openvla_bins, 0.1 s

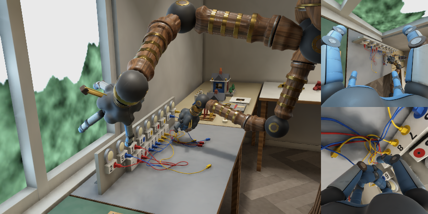R 119 138 1859, -41 60 69, -52 -77 37, 0, tips 0 19 150, 22 0 179, 0 -24 110, -22 0 179. L -161 24 1005, -32 27 91, -49 -87 8, 195, tips 0 110 179, 110 0 179, 0 -110 179, -110 0 179. Base. Camera 747, -3 -96 -29

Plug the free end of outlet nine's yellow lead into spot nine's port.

133 128 126 129 150 135 0 128 128 128 128 128 128 128 128 128 128 128 128 128 128 128 128 128 128 255 128 128 128 128 128 128 128 128 128 128 128 128 128 128 128
